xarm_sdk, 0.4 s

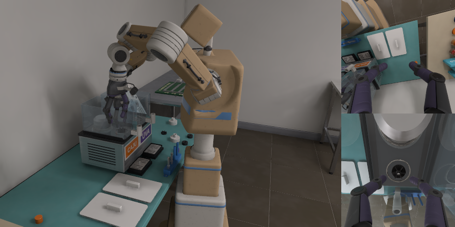R 450 -92 263, -2 0 -100, -25 -97 0, 53, tips 0 -35 146, 0 34 147. L 348 331 474, 8 -4 -100, 42 91 0, 48, tips 0 33 146, 0 -32 146. Base. Camera 77 1253 868, 7 -93 -37, -100 -9 3
right.set_servo_cartesian([449.6, -91.7, 263.2, 179.8, 1.2, -14.7])
right.set_gripper_position(355)
right.move_thumb(0.0, -34.8, 146.5)
right.move_index(0.0, 34.5, 146.9)
left.set_servo_cartesian([348.2, 330.7, 473.5, 179.9, 5.2, 154.9])
left.set_gripper_position(327)
left.move_thumb(0.0, 33.0, 146.1)
left.move_index(0.0, -32.1, 146.4)
base.move(0.0, 0.0, 0.0)

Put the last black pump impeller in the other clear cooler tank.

right.set_servo_cartesian([450.0, -92.0, 340.4, 179.8, 1.1, -14.7])
right.set_gripper_position(352)
right.move_thumb(0.0, -34.6, 146.4)
right.move_index(0.0, 34.0, 146.9)
left.set_servo_cartesian([347.9, 330.7, 473.6, 179.9, 5.2, 154.9])
left.set_gripper_position(328)
left.move_thumb(0.0, 33.3, 145.4)
left.move_index(0.0, -31.9, 146.4)
